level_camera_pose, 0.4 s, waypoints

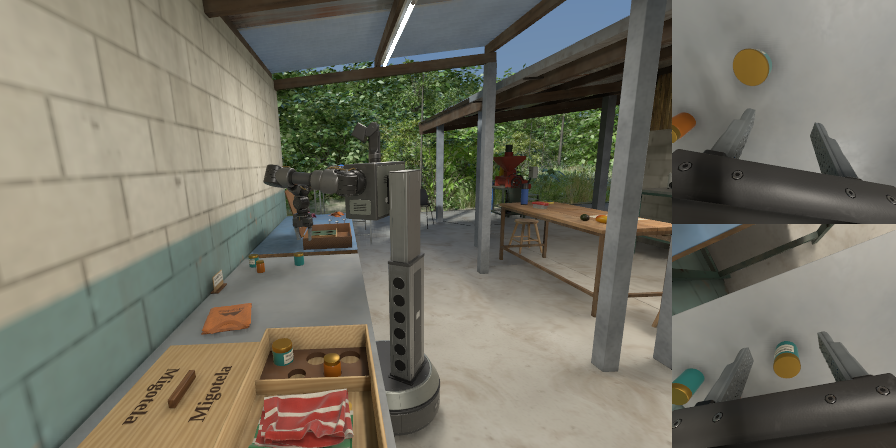R -227 424 1956, 0 100 0, 99 0 -12, 78. L -210 424 1798, 0 100 0, 93 0 -38, 67. Base. Camera 602, -1 19 98, 100 5 0
R443606739500600500599500488078 L448606700500600500593500462067 B500500500

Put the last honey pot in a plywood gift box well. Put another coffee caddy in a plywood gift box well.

R443616739500600500599500488078 L447616699500600500593500462067
